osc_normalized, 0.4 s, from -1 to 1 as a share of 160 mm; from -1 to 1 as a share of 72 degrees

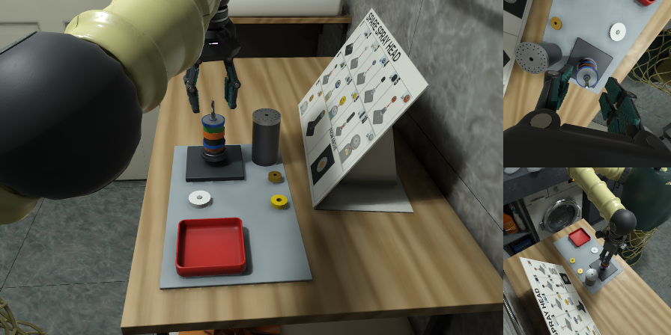R 642 243 166, 0 1 -100, -98 -19 0, 59. Camera 644 -502 540, 8 80 -59, 100 -9 2

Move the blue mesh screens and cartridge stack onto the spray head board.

[0.005, 0.003, -0.404, 0.000, 0.000, 0.000, -0.05]
